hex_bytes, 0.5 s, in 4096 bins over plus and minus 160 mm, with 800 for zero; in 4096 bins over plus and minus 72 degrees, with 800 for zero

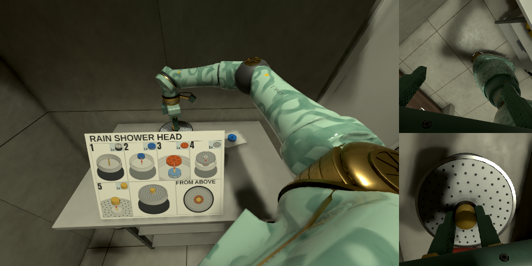R -111 406 505, 1 100 0, 29 0 -96, 29. L -470 194 -132, 0 100 0, 76 0 66, 110. Base. Head -41 42. Camera 545, 0 67 74, 100 0 0

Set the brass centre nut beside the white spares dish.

8038067F38068091C3DCA800800800800800800000800800800800800
